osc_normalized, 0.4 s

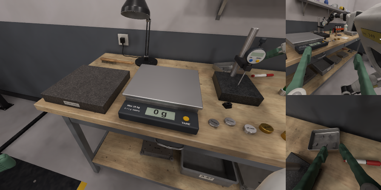R 513 -958 121, 73 -7 -68, -19 -98 -10, 34. L 367 121 178, -9 -99 -7, -99 9 -6, 124. Camera 232 -43 408, 68 -39 -62, -49 -87 0

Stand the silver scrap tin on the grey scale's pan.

[0.111, -0.124, -0.041, 0.032, -0.030, -0.038, 0.45, 0.000, 0.000, 0.000, 0.000, 0.000, 0.000, -1.00]
